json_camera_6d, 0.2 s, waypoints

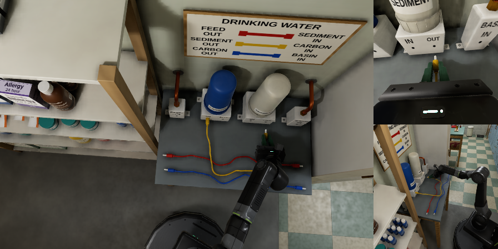R 344 59 1271, 5 -64 77, 100 6 -1, 14. Base. Camera 1295, 0 -23 -97
{"arm": {"position": [0.344, 0.059, 1.271], "rotation": [0.041, -0.767, -0.640, 0.998, 0.064, -0.013], "gripper": 0.014}, "base": [0.000, 0.000, 0.000]}

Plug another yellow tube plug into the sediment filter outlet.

{"arm": {"position": [0.345, 0.057, 1.271], "rotation": [0.041, -0.768, -0.639, 0.998, 0.064, -0.013], "gripper": 0.000}, "base": [0.000, 0.000, 0.000]}
